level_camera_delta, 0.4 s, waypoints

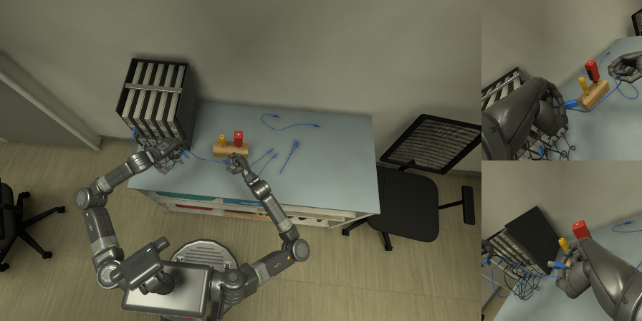R -62 1152 431, -90 36 24, 24 -6 97, 1, tips 16 35 106, 19 56 108, 6 45 63, -10 43 56, -22 42 51. L -255 1072 450, 33 93 14, -45 29 -84, 0, tips 17 -38 106, 20 -52 108, 6 -44 63, -10 -42 56, -22 -41 51. Base. Camera 1354, 1 93 36, 100 -1 0

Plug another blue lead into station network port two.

R502500500500500500499t500504498i500493496m500500500r500500500l500500500 L502500500500500500501t501488493i501512493m500500500r500500500l501501501 B499510500
